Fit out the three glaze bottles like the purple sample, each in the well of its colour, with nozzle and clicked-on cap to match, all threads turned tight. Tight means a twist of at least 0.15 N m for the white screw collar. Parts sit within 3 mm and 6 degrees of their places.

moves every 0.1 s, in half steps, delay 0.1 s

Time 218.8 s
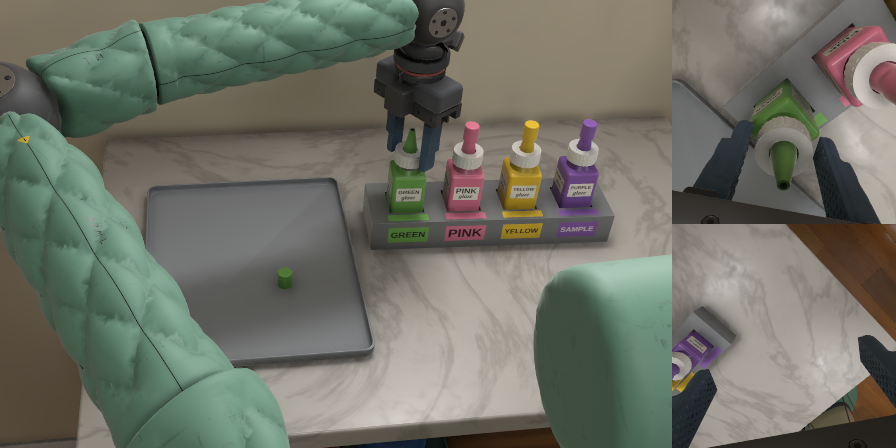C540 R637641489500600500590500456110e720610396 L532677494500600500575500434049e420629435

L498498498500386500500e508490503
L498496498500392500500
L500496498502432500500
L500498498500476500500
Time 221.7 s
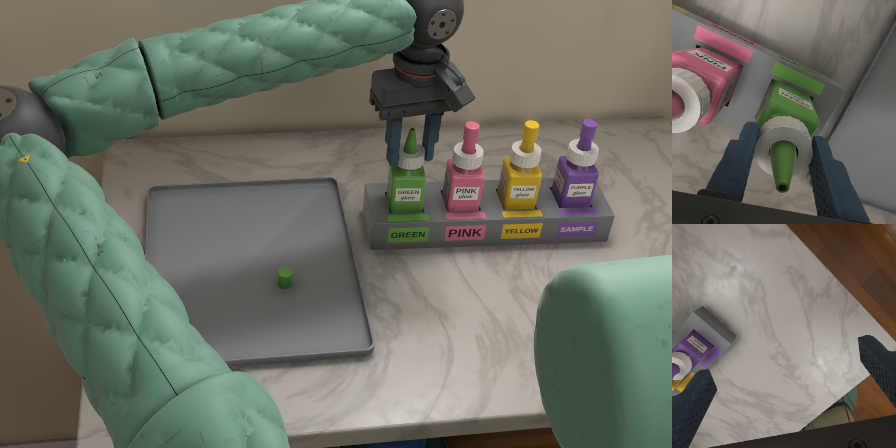C540 R637640489500600500590500456110e720610396 L532678493500600500402500481039e419637437

L498498500500606500500
L500498498500566500500e511512510
L500498498502524500500
hold
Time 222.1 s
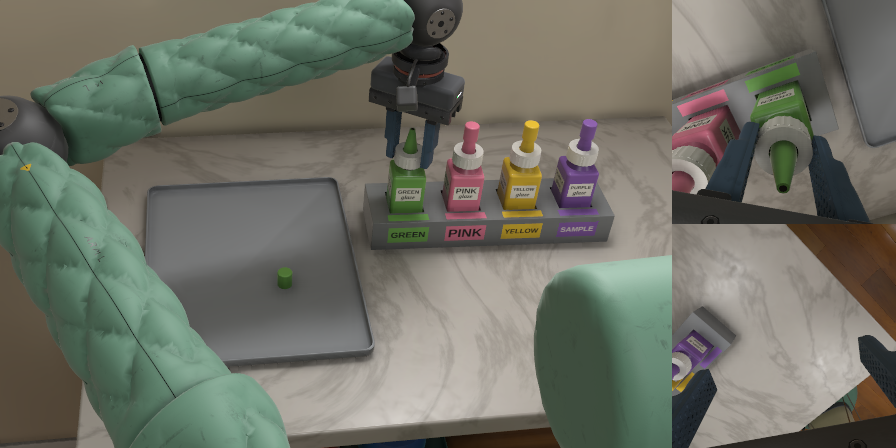C540 R637641489500600500590500456110e720610396 L531678493500600499413501549039e420640437

hold
L500498498500500500510
L500498498500500500509
hold
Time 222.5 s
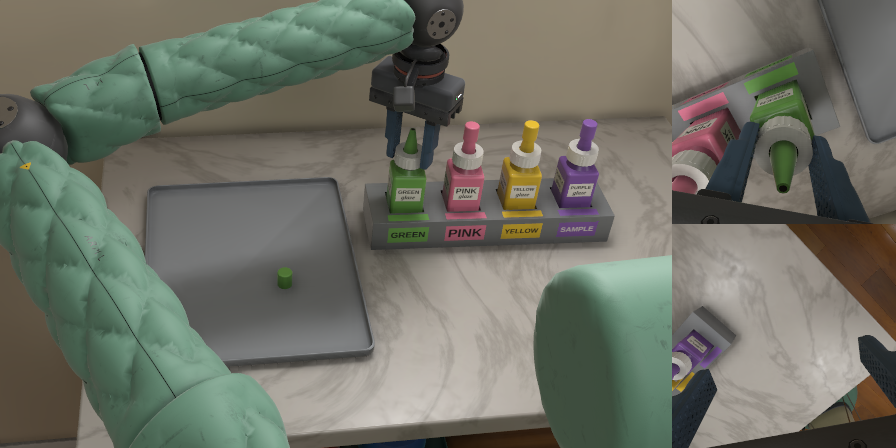C540 R637641489500600500590500456110e720610396 L532678493500600499414500550047e419639437

L498496498
L498496498500492500500
L500496498500454500500
L500498498502410500500e509494505
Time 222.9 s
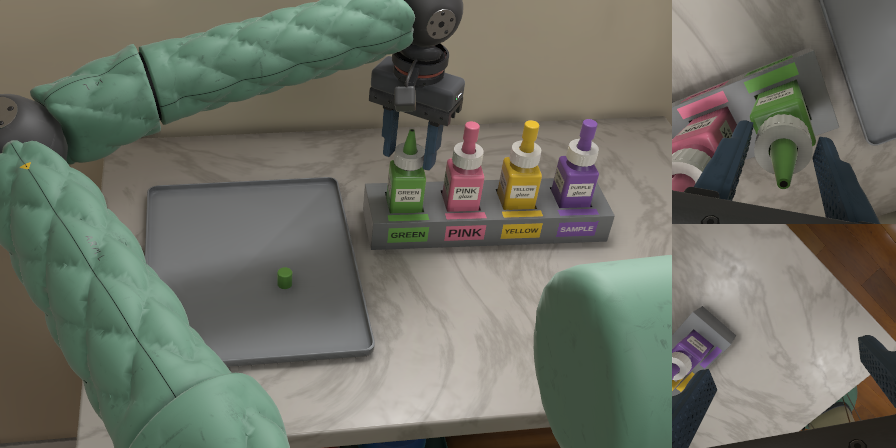C540 R637641489500600500590500456110e720610396 L531678493500600499411500545048e419639437

L500498498502392500500
L500496498500388500500e506490503
L500496498500386500500
L500496498500384500500e509492505
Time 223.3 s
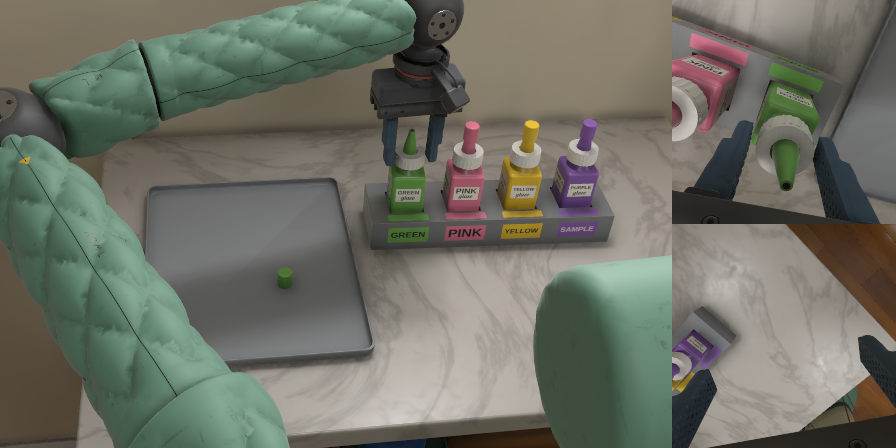C540 R637641489500600500590500456110e720610396 L532678493500600500405500468048e419637437

L500496498500388500500
L500496500500386500500e508486503
L500498498500386500500
L500496498500386500500
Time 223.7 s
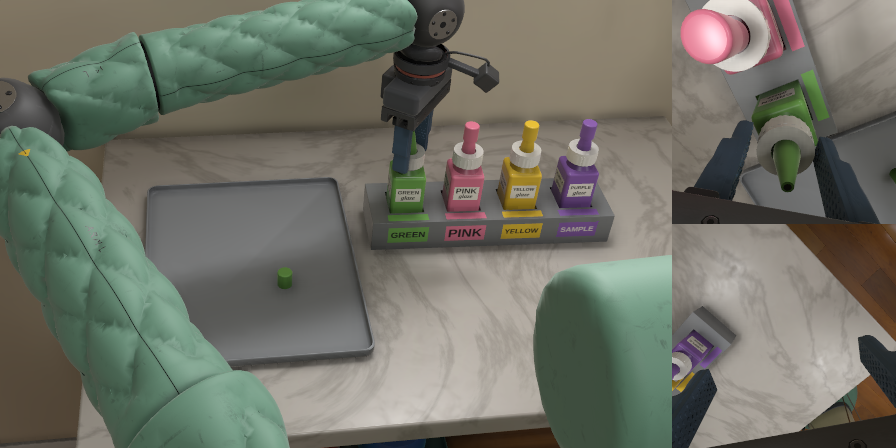C540 R637641489500600500590500456110e720610396 L532678494500600500460500408048e420634436

L498498498500386500500e506492503
L498498500500386500500
L500496498500388500500e508488503
L500498498500388500500
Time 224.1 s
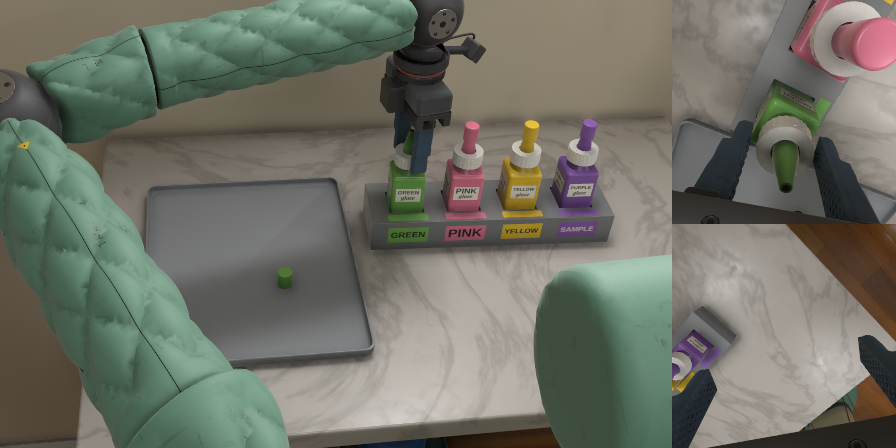C540 R637641489500600500590500456110e720610396 L532678494500600500541500409048e419631435

L498496498500384500500e510488503
L498496498500386500500
L498496498500388500500e510486503
L500496500500396500500
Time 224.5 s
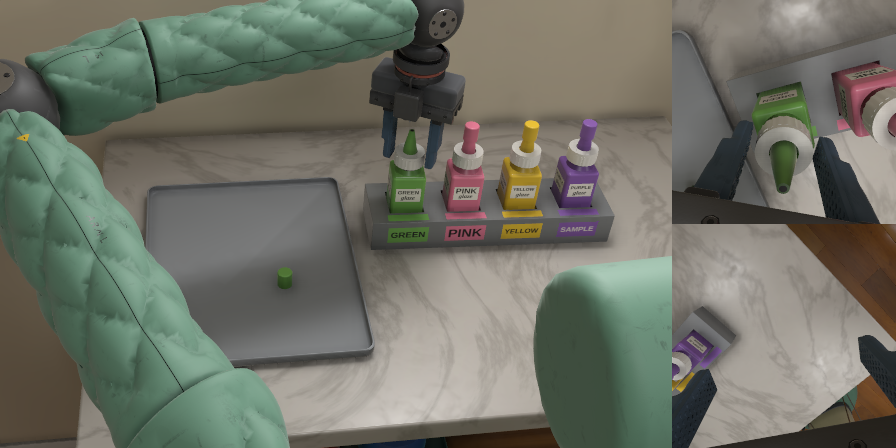C540 R637641489500600500590500456110e720611396 L532678494500600500596500471048e420628435

L500496498500434500500
L498498498
L498498498502496500500
hold
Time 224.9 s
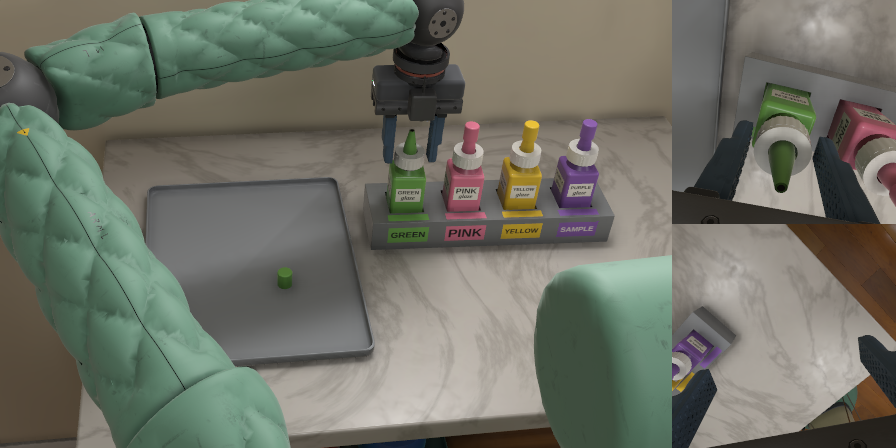C540 R637641489500600500590500456110e720610396 L531678494500600500600500510048e420626434

L500496498500500500500
L500496498500500500485
hold
hold
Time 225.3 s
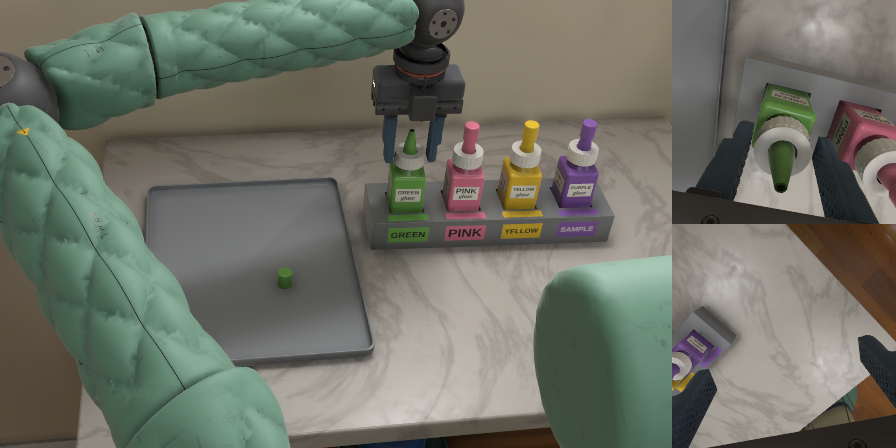C540 R637641489500600500590500456110e720610396 L532678494500600500599500510039e420626434

hold
L498498498500508500500
L498498498500546500500e509510509
L500500498500588500490
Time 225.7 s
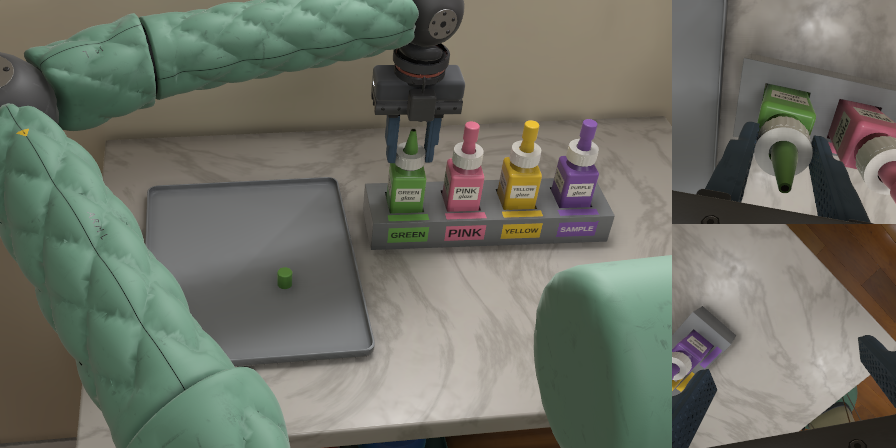C540 R637641489500600500590500456110e720610396 L532678494500600500600500504039e420626434

L500500498500610500500e510522514
L500500498500614500500
L500500498500614500500e509520511
L498500498500612500500
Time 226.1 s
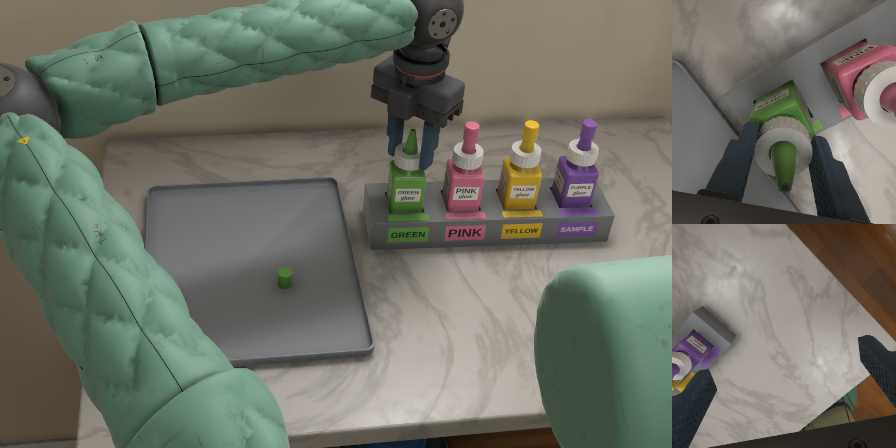C540 R637641489500600500590500456110e720610396 L532678494500600500573500432039e420629435

L498500498502614500500e509522511
L498500498502614500500
L498500498502614500500e509514509
L498498498502614500500
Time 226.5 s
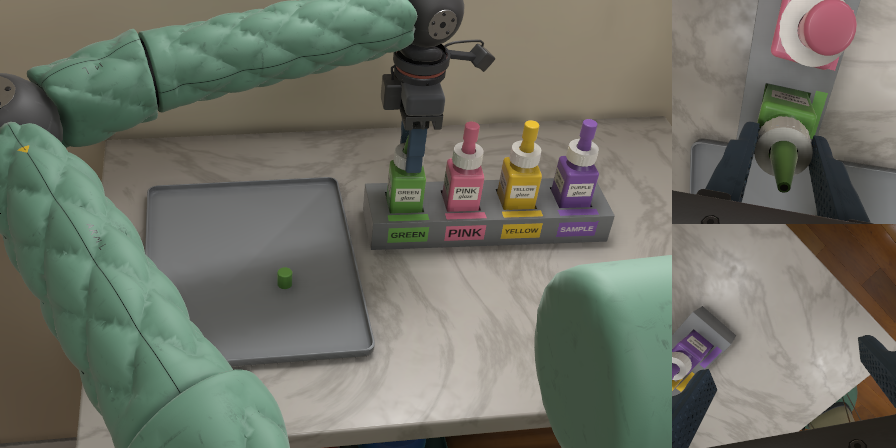C540 R637641489500600500590500456110e720610396 L532678493501600500499500400039e419633436

L498498500502616500500
L498498500502614500500e510520512
L498500500502612500500
L498500498502614500500e509516509
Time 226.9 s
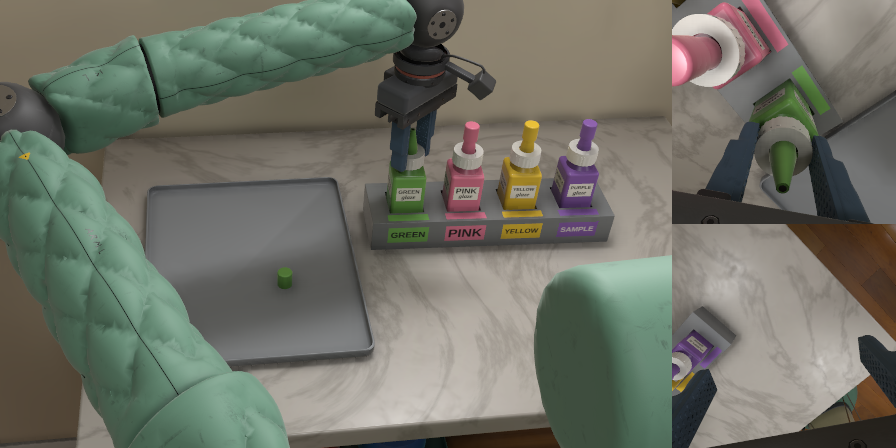C540 R637641489500600500590500456110e720610396 L532678493500600499425500434039e419635436

L498500498502614500500
L498500498500614500500e509518509
L498498500500614500500
L498498500500606500500e505516507
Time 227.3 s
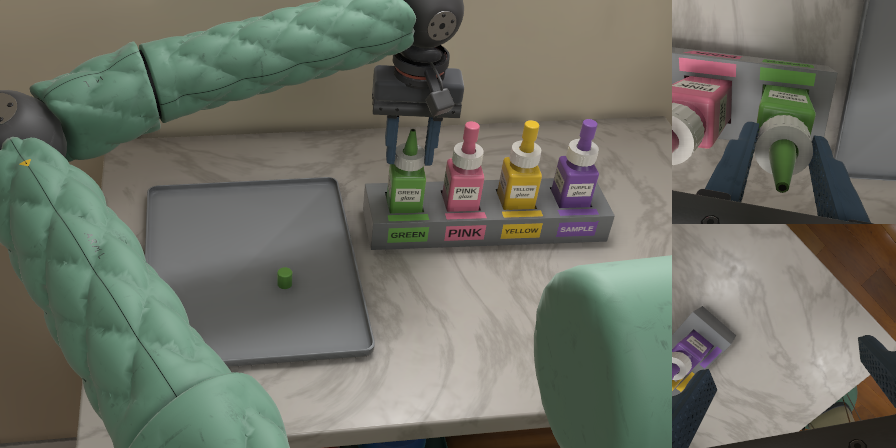C540 R637641489500600500590500456110e720610396 L532678493500600500401500511039e419638437

L498498498500570500500
L499498496500528500490
L498498498500508500490
L498498498500504500490
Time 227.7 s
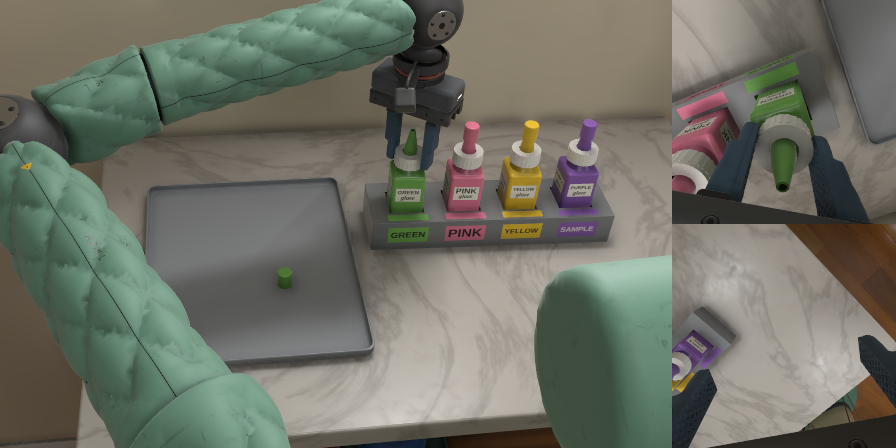C540 R637641489500600500590500456110e720610396 L532678493500600500413500549039e419640437

hold
hold
hold
L498498498500524500500
L498498498500542500500
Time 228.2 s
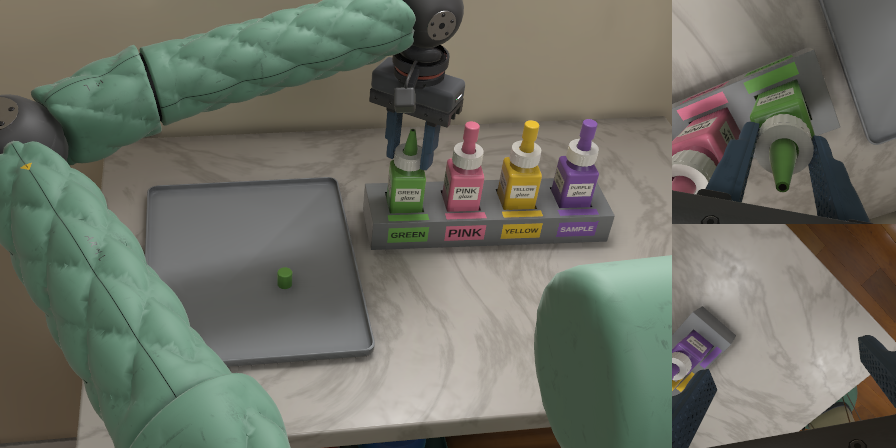C540 R637641489500600500590500456110e720610396 L532678493500600500414500551039e420640437

L498498498500532500500
L498498498500514500500
hold
hold
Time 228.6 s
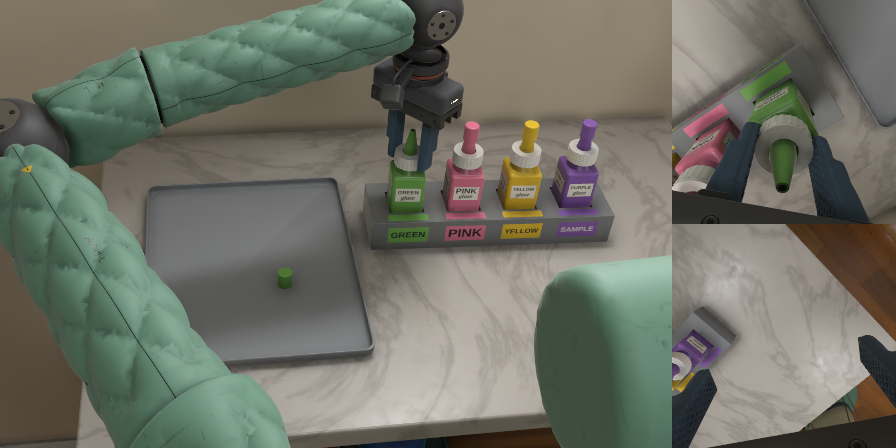C540 R637641489500600500590500456110e720610396 L532678493500600499425500566039e420641437

L498498498500502500511
hold
hold
hold
L500494498
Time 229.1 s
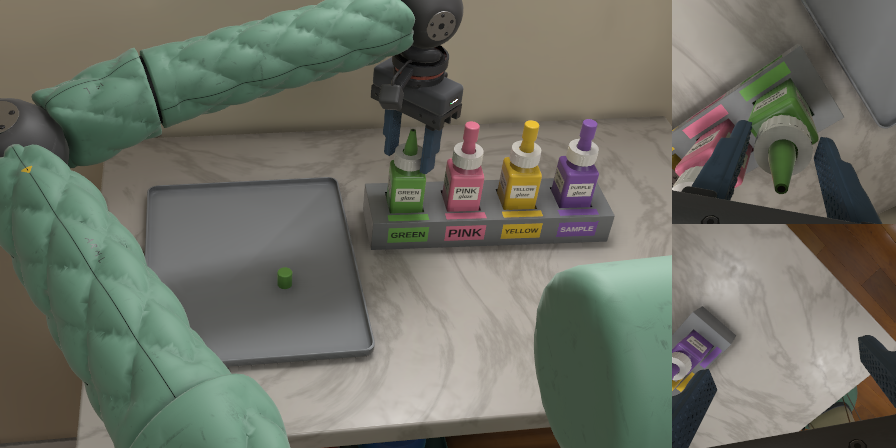C540 R637641489500600500590500456110e720610396 L531679493500600499425500566050e420641437

L499480496e504494503
L493468493e504486501
L475468478
L456480466502494500500
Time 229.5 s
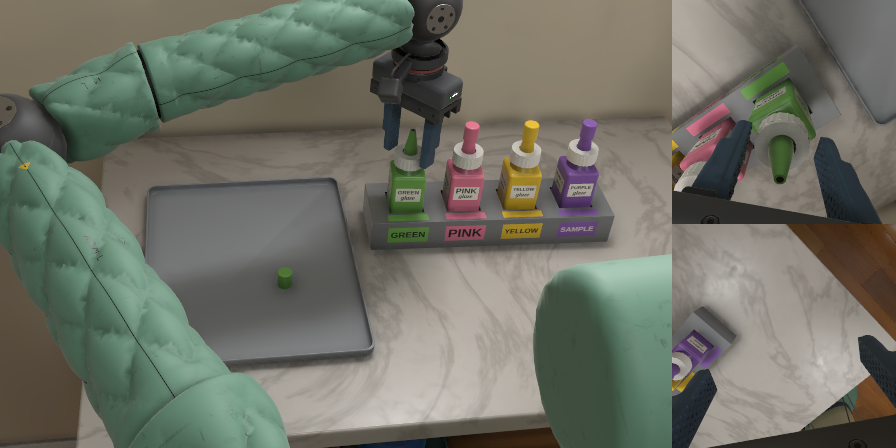C540 R637641489500600500590500456110e720610396 L531675493500600499425500566050e419639437

L447492458502462500500
L449504460500428500500e458504466
L455510463498410500500e460502466
L460510466500406500500e464506469
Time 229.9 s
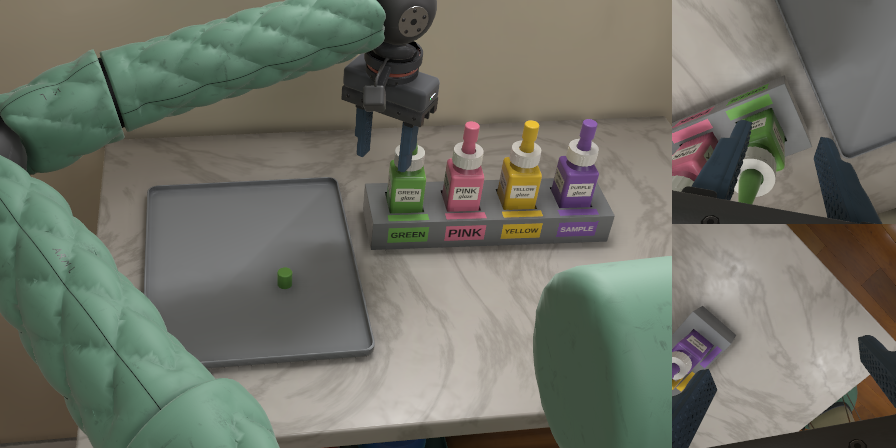C540 R637640488500600500590500456110e720610396 L521674485500600500410500544050e410638429

L462510466500404500500e470508471
L462508468500404500500e474502472
L464506471500404500500e474502472
L464506471500402500500e474504472
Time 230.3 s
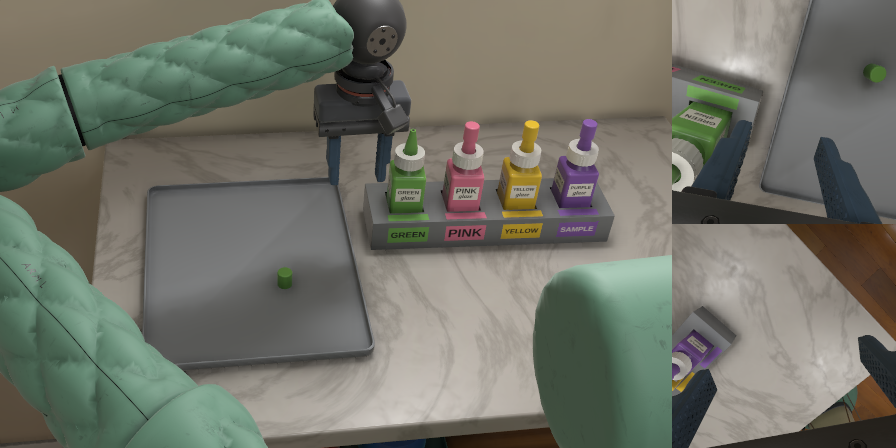C540 R637641489500600500590500456110e720610396 L512676479500600500403500475050e401638421

L464508471500404500500e476504472
L466508471500402500500e474502470
L466508471498404500500
L466506471498406500500
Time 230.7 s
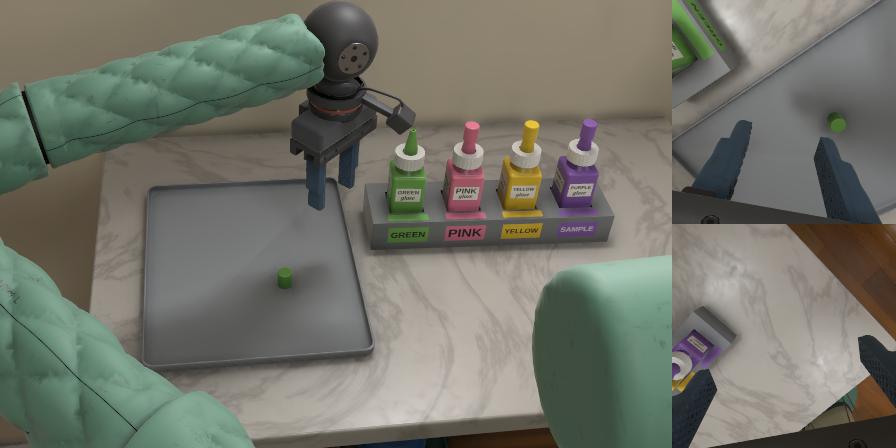C540 R637641489500600500590500456110e720610396 L504679473500600501444501417050e394639412

L466508469500404500500
L464510469500402500500e478508469
L466518471500404500500e476504466
L469526473500404500500e480510471
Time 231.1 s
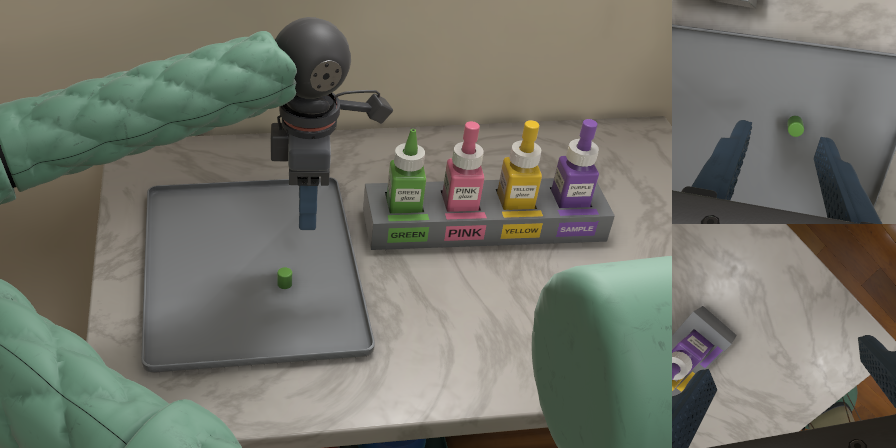C540 R636641489500600500590500456110e720610396 L497681467500600500512500401050e388640404

L477536479500408500500e487512480
L484540486500416500500
L493534491500444500500
L499524494498470500500
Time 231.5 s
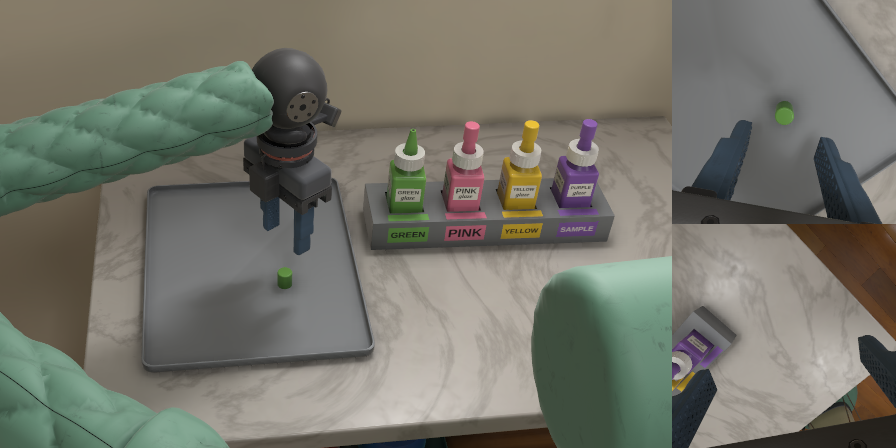C540 R636640489500600500590500456110e720610396 L491689462500600501571500430050e383643397

L501512496
L500500498500496500500
hold
hold
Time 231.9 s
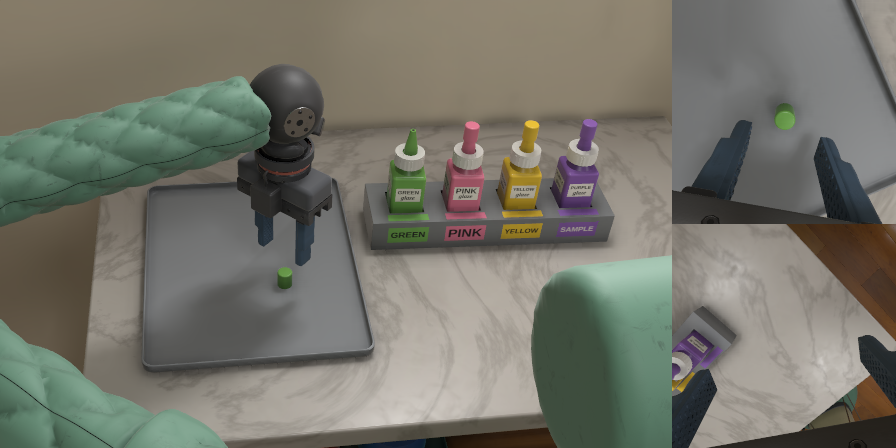C540 R636641489500600500590500456110e720610397 L491693462500600500581500441050e383644396

hold
hold
L504496499
hold
L504496499
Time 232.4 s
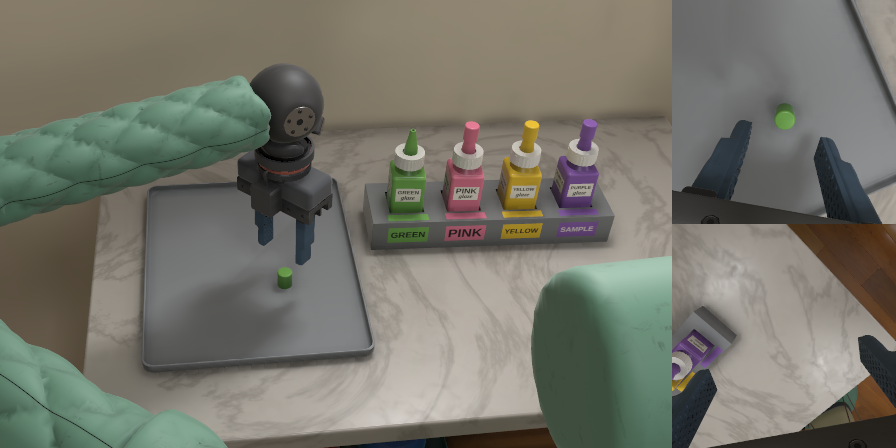C540 R636641489500600500590500456110e720610397 L491692462500600500581500441050e383644397

hold
hold
hold
L502512498500500502484
L502528498
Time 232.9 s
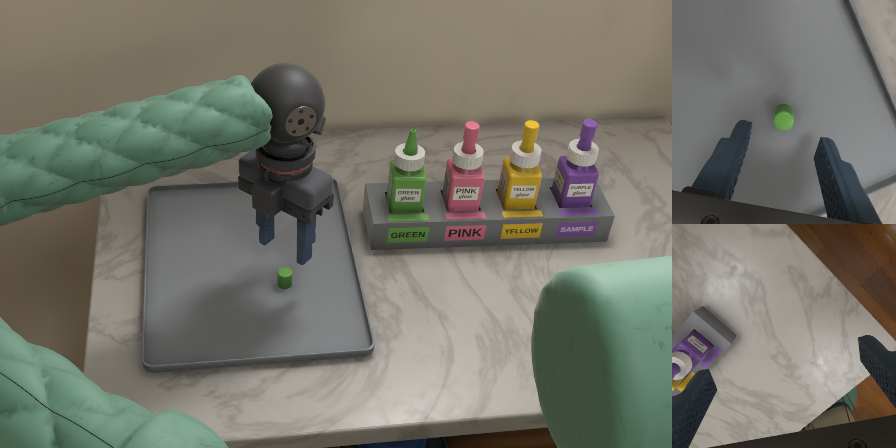C540 R636641489500600500590500456110e720610397 L491693462500600500581500441050e383644397

L502546498
L500554498
L501544496
L501528496
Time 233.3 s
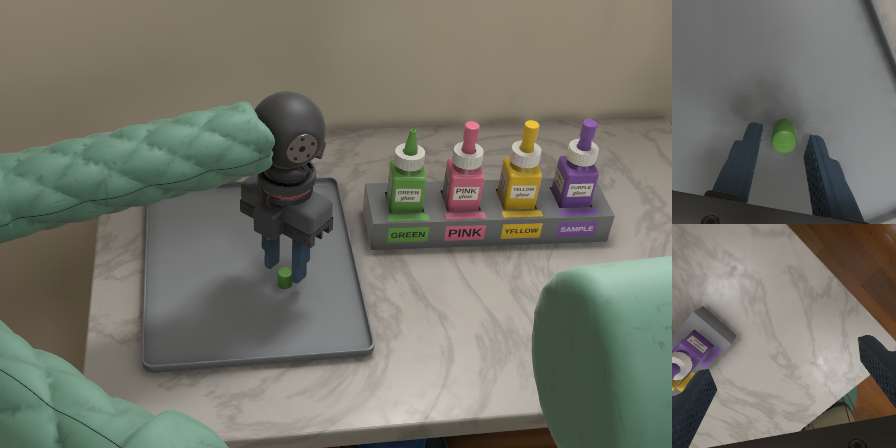C540 R636641489500600500590500456110e720610397 L491703462500600499581500441034e383647398

L502512498
hold
hold
hold
L500496498500500500466
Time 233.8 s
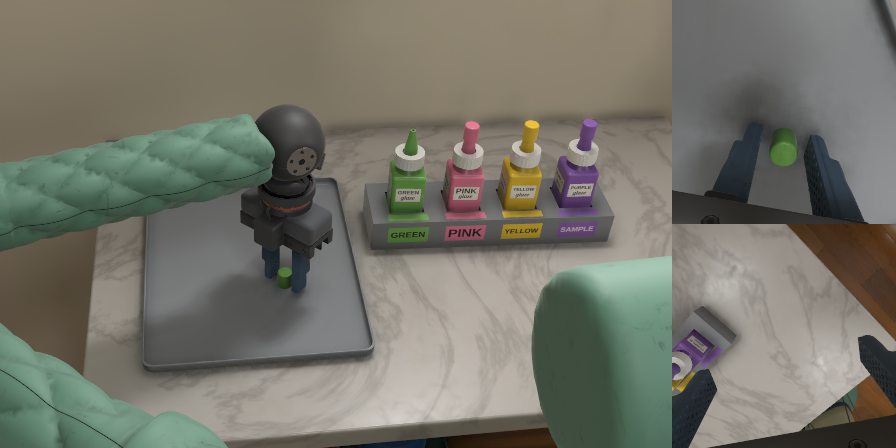C540 R637641489500600500590500456110e720610396 L491706462500600500581500441034e383649398

hold
hold
hold
hold
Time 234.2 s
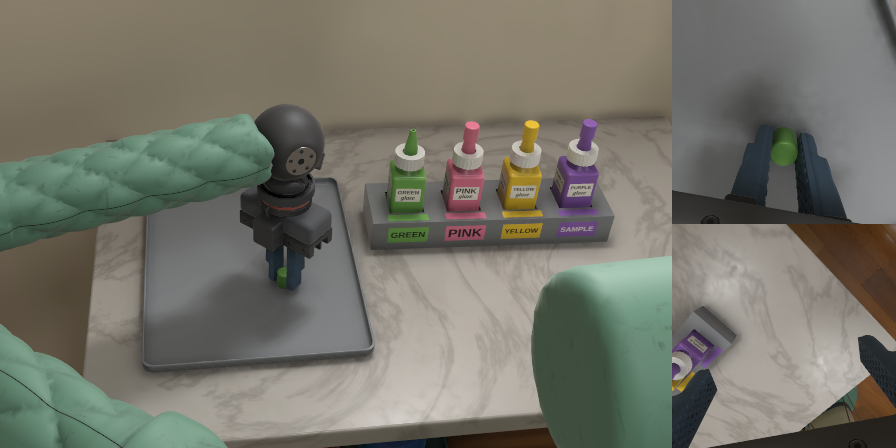C540 R636641489500600500590500456110e720610397 L491706462500600500581500441019e383649397

hold
L503488496
L502474498e507486509
L508446503
L517412508
L531394521
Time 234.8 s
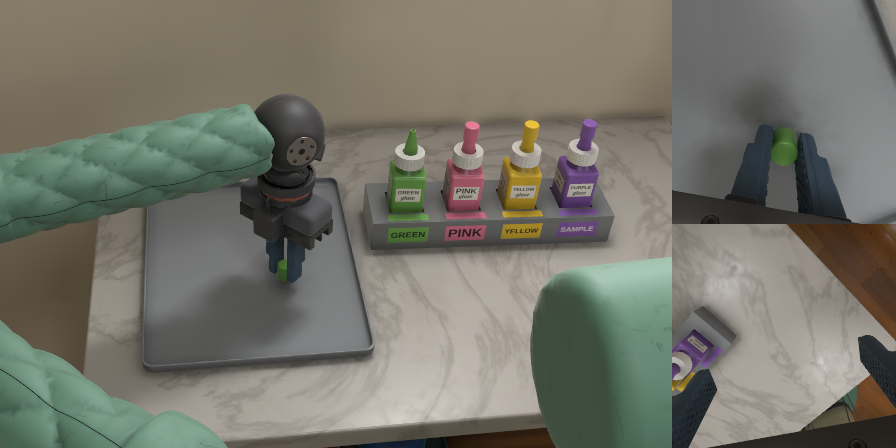C540 R636641489500600500590500456110e720611396 L492700462500600500581500441019e383646398

L548392533e546454561
L566398548e562448577
L581412558e575450587
L588428563e584458591
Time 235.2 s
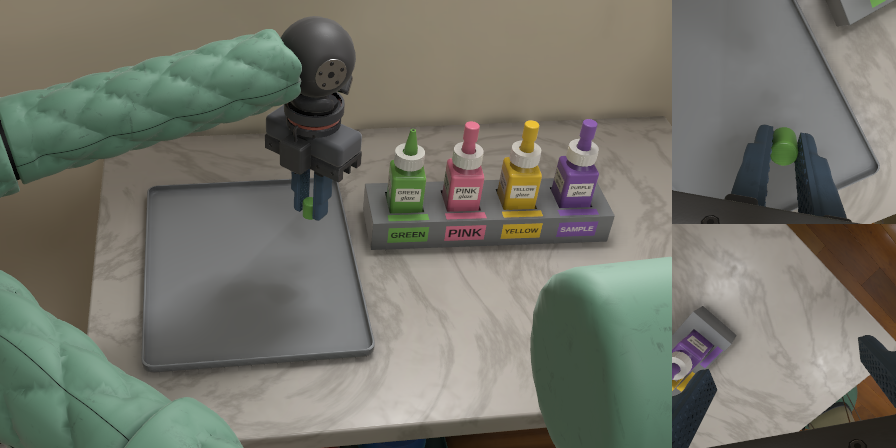C540 R637640489500600500590500456110e720611396 L501678470500600500581500441019e392636409

L591432567e592458590
L588440565e590464579
L582444560e587470571
L572456551e576478559
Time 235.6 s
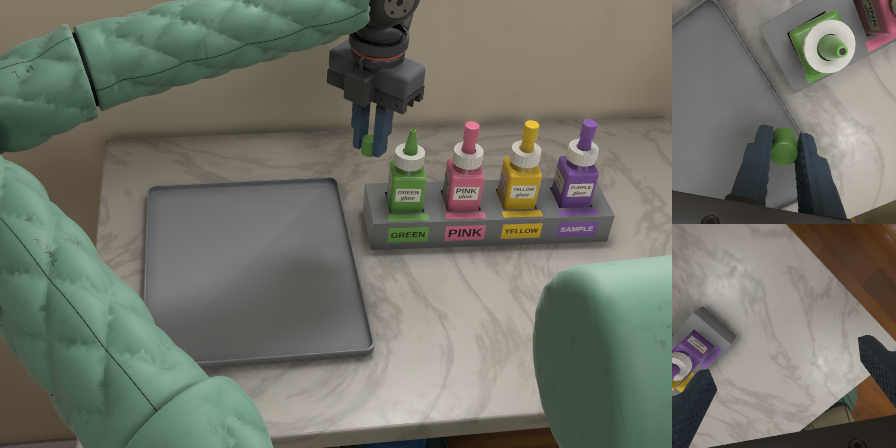C540 R637641489500600500590500456110e720611397 L519665484499600499581500441019e409627425

L553480538e558490545
L533502525
L514516512
L504516503
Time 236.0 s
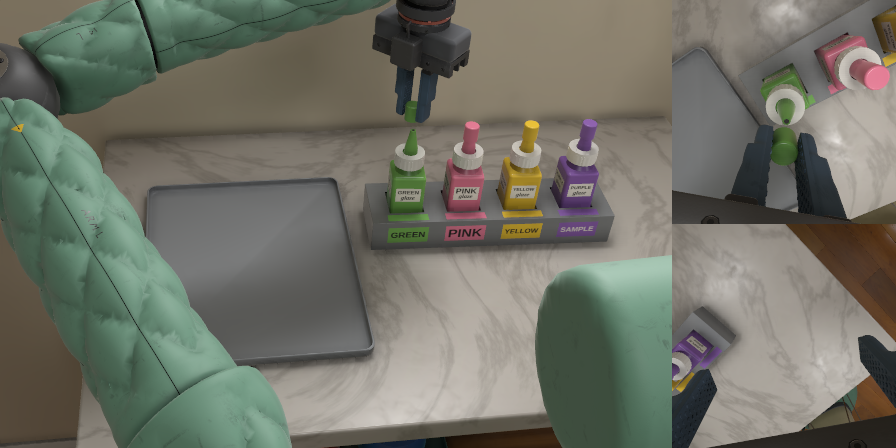C540 R637641489500600500590500456110e720610396 L531660493499600499581500441019e421623434

L498508498
hold
hold
hold
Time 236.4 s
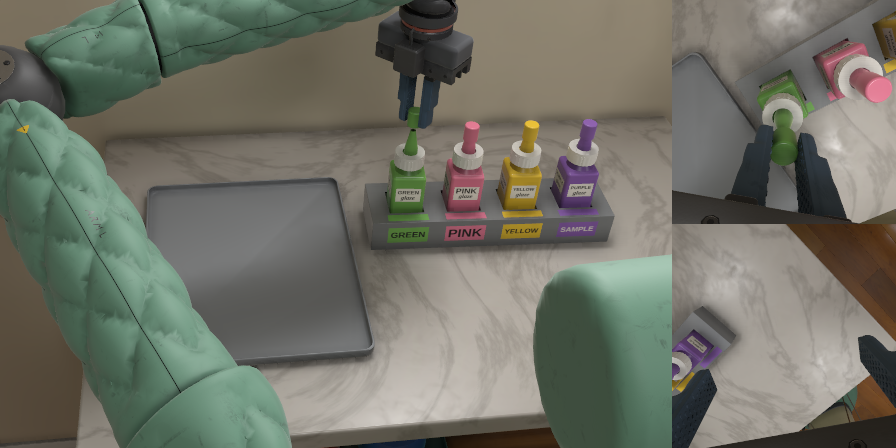C540 R637641488500600500590500456110e720610396 L532663494500600500580500441019e421624435

hold
hold
L496498497
hold
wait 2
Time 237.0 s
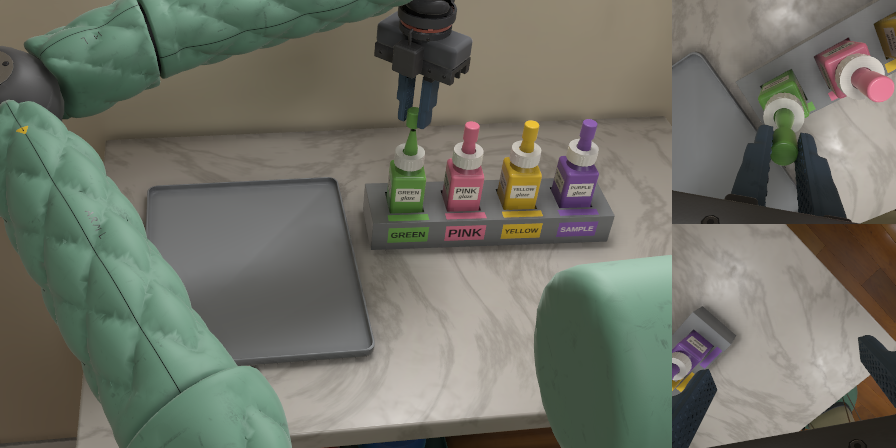C540 R637641489500600500590500456110e720610396 L532663494500600500581500441019e421624435

L500500498
L500506498
L500514498
L500520498
L500520498
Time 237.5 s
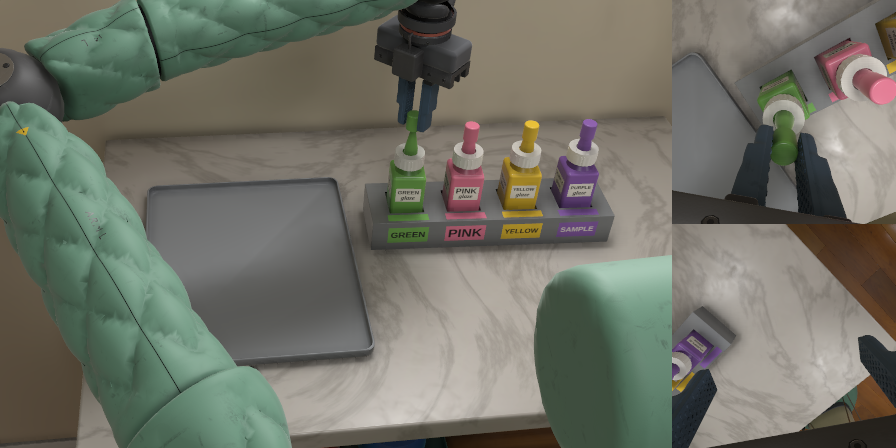C540 R637641489500600500590500456110e720610396 L532665494500600500581500441019e421625435

L498518498
L498516498
L501518496
L498522498
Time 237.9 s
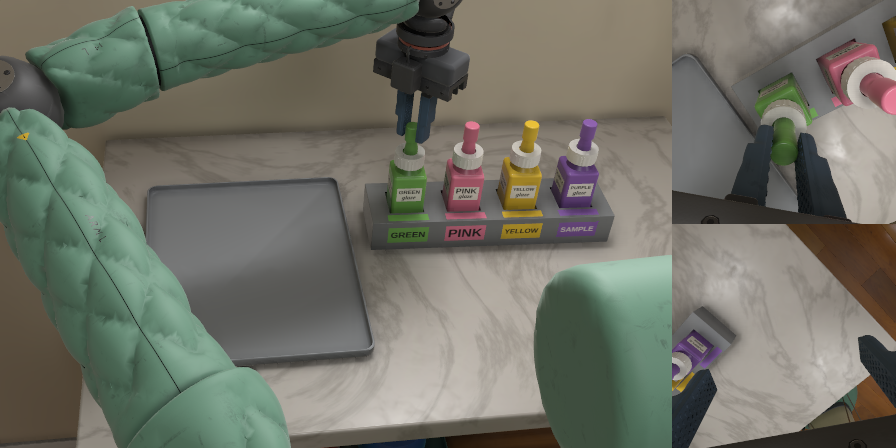C540 R637641489500600500590500456110e720610396 L532669494500600500581500441019e421627435

L498526498500500500500e505512507
hold
hold
L498504498
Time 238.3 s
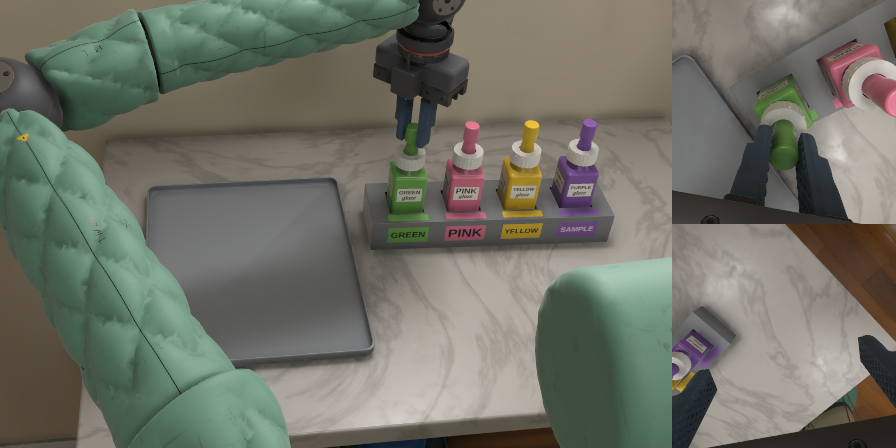C540 R637641488500600500590500456110e720611397 L532670494500600500581500441019e420628435

L498494498
L498486498
L498480498
L499482496
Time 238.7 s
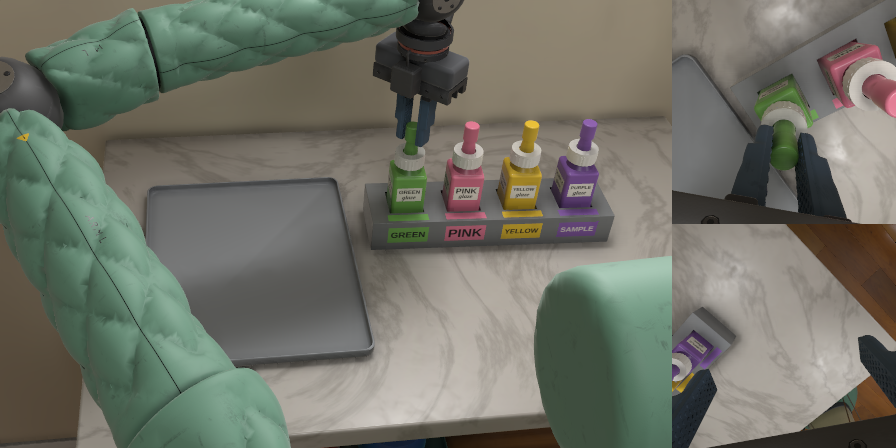C540 R637641489500600500590500456110e720611396 L532670494500600500581500441019e420627435

hold
hold
L500496498
hold
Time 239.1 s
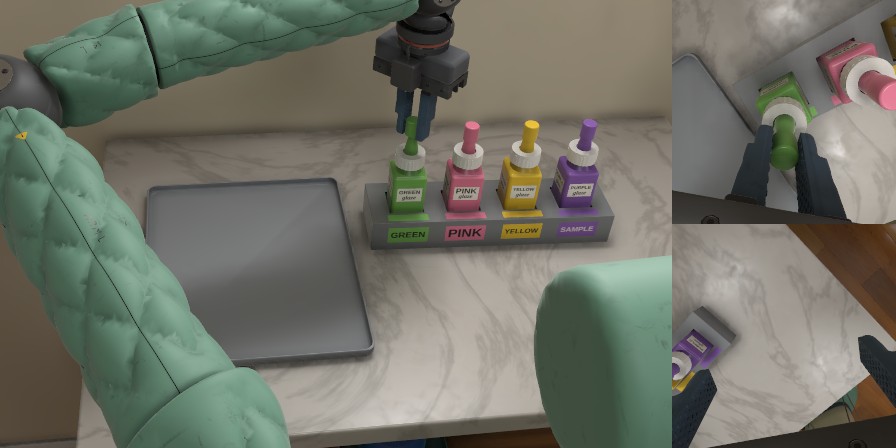C540 R637640488500600500590500456110e720610396 L532668493500600500581500441019e420627435

hold
L500508498
L500516498
L500514498
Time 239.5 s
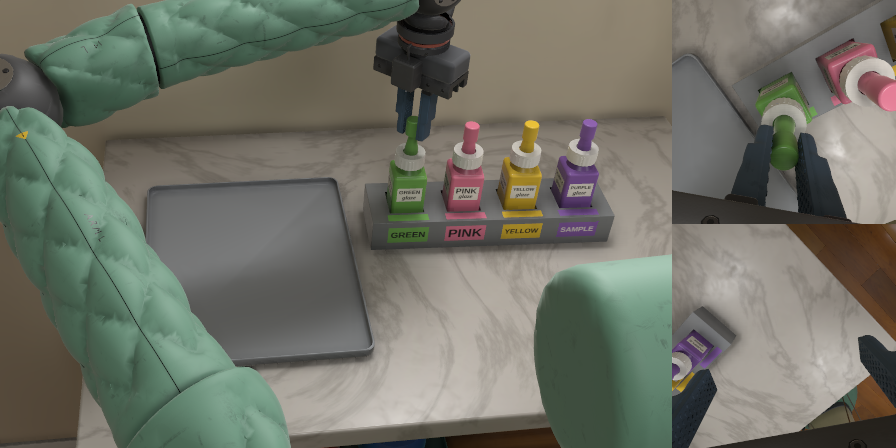C540 R637641489500600500590500456110e720610396 L532668494500600500581500441019e421627435

hold
hold
L498498498500500500511
hold
hold
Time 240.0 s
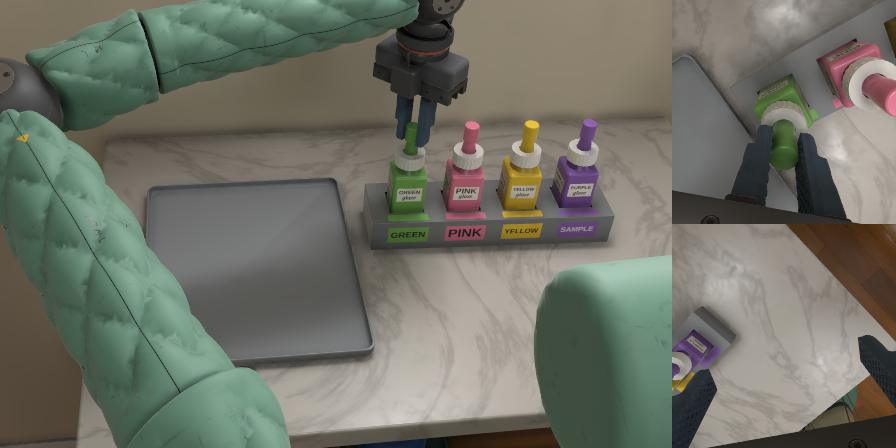C540 R637641489500600500590500456110e720610396 L532670494500600500581500441019e420628435

hold
L500498498
hold
L500494498
L498480498
L498466498e510488503
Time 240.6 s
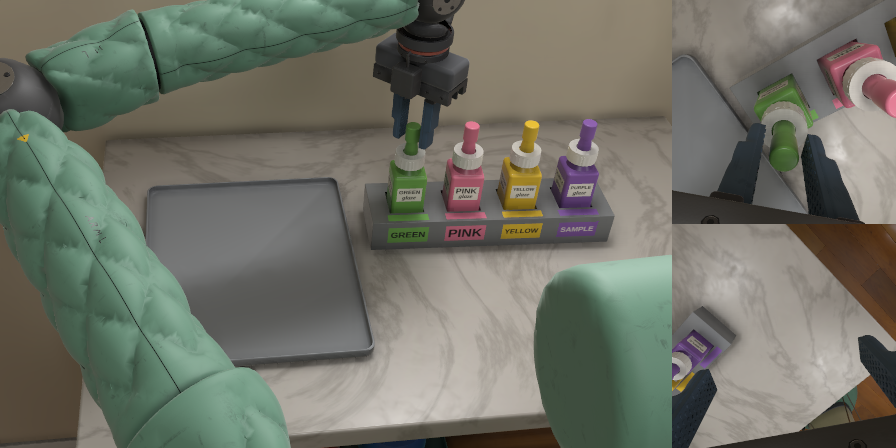C540 R637641489500600500590500456110e720610396 L532670494500600500581500441030e420628435

L499464496e512484504
L501468496
L500480498
hold
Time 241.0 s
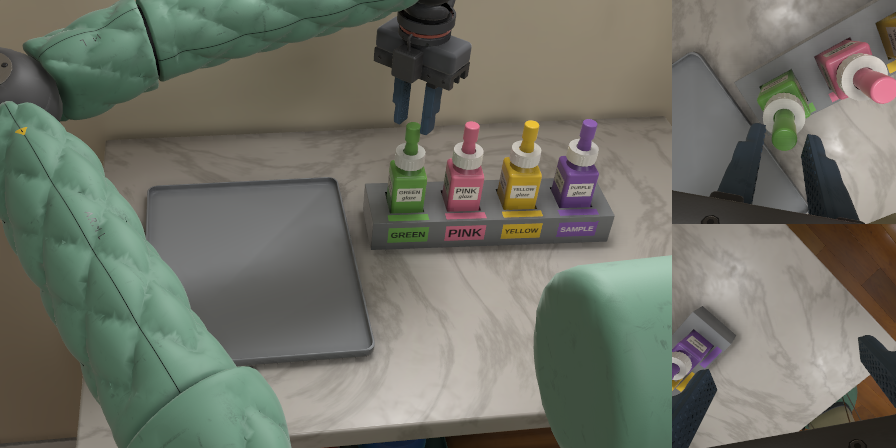C540 R637640488500600500590500456110e720610396 L532664493500600500581500441030e421624435

hold
hold
L498496498500500500470
hold
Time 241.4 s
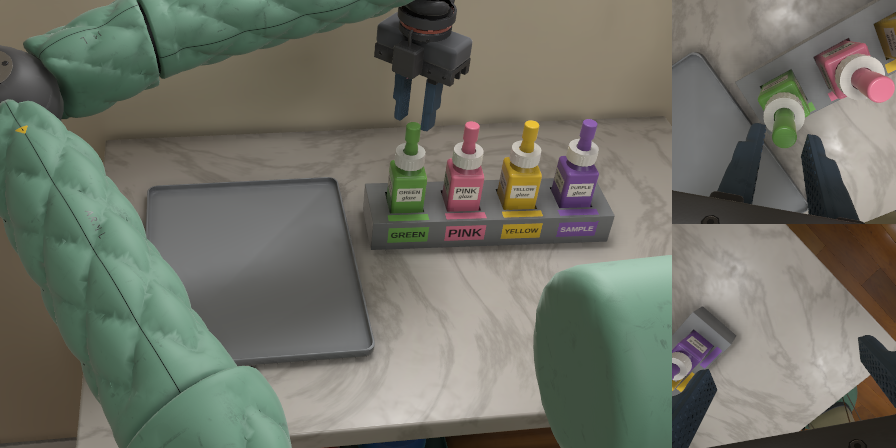C540 R637641489500600500590500456110e720610396 L532663494500600500581500441030e421624435

hold
L500498498
hold
hold
hold
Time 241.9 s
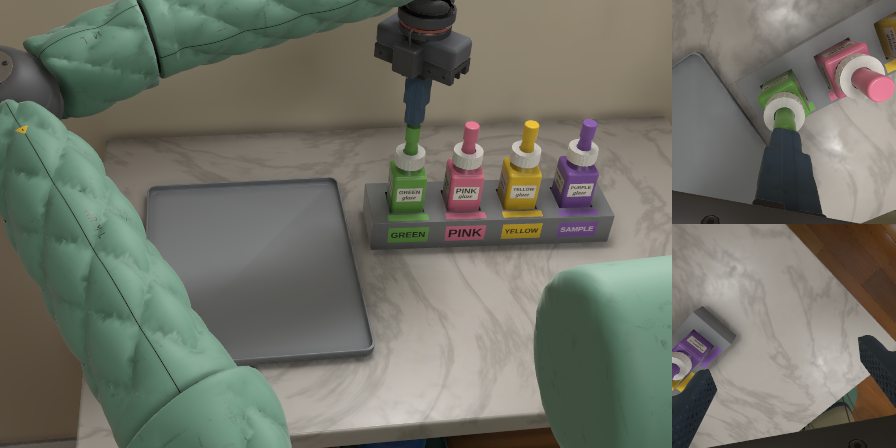C540 R637641489500600500590500456110e720610396 L532663494500600500581500441000e421624435

L499502496
L501508496
L500516498
L500522498
L498530498
